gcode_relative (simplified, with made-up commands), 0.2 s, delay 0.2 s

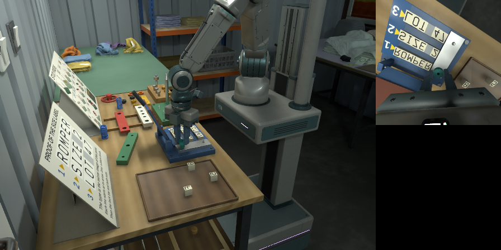R 445 161 62, 0 0 -100, -50 86 0, 27. Base. Camera 761 981 569, -34 -82 -46, -92 39 -1

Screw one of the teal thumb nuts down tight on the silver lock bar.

G91 G1 X-0.2 Y-0.5 Z0.2 A-0.1 B-0.1 C-0.3 S0.2
